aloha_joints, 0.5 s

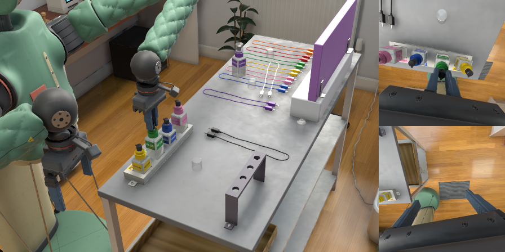R joints 110 82 -85 128 107 -107 49, 523 -444 287, 0 0 -100, 0 -100 0, 110. L joints 118 31 -110 132 105 -71 81, 511 9 150, 0 0 -100, -23 -97 0, 17. Torso joints 570. Base. Camera 1051 -1091 998, -29 76 -58, 95 32 -4
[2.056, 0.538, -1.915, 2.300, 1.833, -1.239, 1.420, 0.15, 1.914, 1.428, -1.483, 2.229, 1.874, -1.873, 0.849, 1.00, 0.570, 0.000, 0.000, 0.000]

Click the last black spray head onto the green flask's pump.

[2.048, 0.535, -1.920, 2.301, 1.822, -1.235, 1.424, 0.30, 1.913, 1.428, -1.483, 2.229, 1.874, -1.873, 0.849, 1.00, 0.570, 0.000, 0.000, 0.000]
